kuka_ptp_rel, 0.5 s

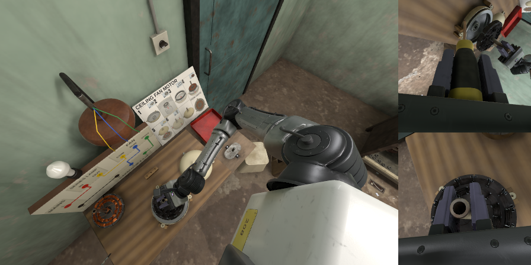R joints 38 35 -93 122 0 -41 -133, 323 20 999, 39 71 -58, 87 -49 0, 17. L joints 23 82 -53 106 -55 49 11, 374 383 1064, 9 -70 -71, 24 -67 70, 29. Torso joints 546. Base. Camera 193 -52 1674, 23 -37 -90, -85 -53 0

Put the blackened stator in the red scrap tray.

R: PTP_REL {A1 -10.22, A2 15.26, A3 9.83, A4 6.88, A5 -10.87, A6 2.27, A7 13.33}
R: GRIP(0.0)
L: PTP_REL {A1 0.08, A2 -0.01, A3 0.05, A4 -0.05, A5 -0.01, A6 0.10, A7 0.05}
L: GRIP(0.0)
